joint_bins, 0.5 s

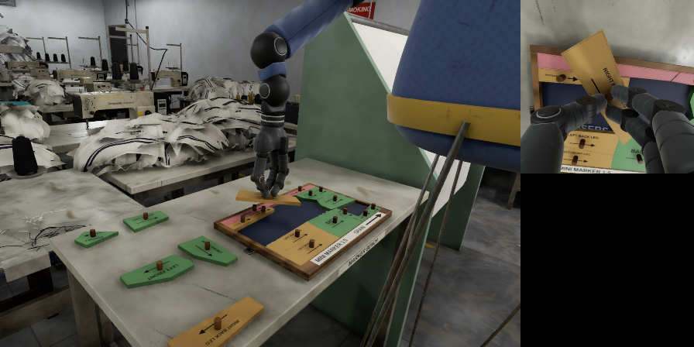R joints 89 34 -123 122 -61 -18 -98, 546 -149 93, 0 0 -100, 3 -100 0, 1, tips 0 -12 177, 15 14 179, -15 8 177. Torso joints 900. Base. Camera 47 505 427, 59 -73 -33, -76 -64 5

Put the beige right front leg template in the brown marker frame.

127 118 122 138 130 120 73 0 128 128 128 128 128 128 128 128 128 131 128 128 128
